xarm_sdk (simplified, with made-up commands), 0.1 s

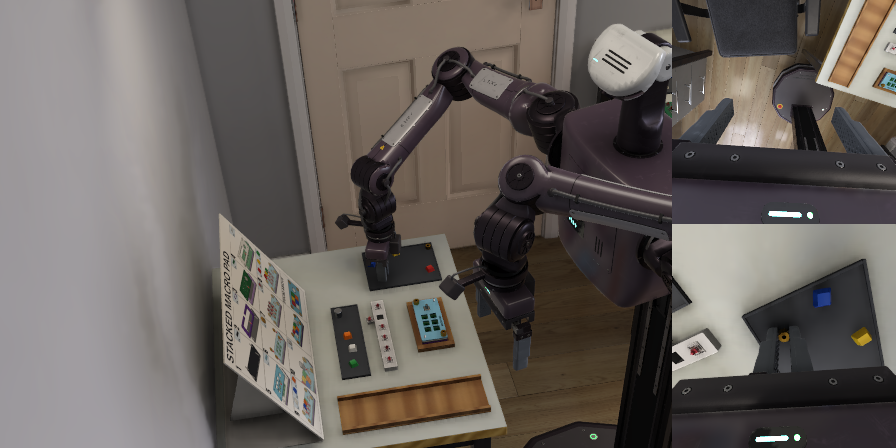R 379 -434 20, 0 0 -100, -54 -84 0, 11. L 403 192 442, 0 0 -100, 0 -100 0, 110. Base. Camera 877 1077 1532, -20 -74 -65, -94 33 -9
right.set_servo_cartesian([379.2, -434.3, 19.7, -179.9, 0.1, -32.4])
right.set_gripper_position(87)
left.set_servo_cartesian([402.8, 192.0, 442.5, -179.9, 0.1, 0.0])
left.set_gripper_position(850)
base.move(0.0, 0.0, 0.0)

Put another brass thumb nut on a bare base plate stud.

right.set_servo_cartesian([379.4, -434.2, 24.7, -179.9, 0.0, -32.4])
right.set_gripper_position(58)
left.set_servo_cartesian([403.0, 192.2, 442.4, -180.0, 0.1, 0.0])
base.move(0.1, 0.0, 0.0)
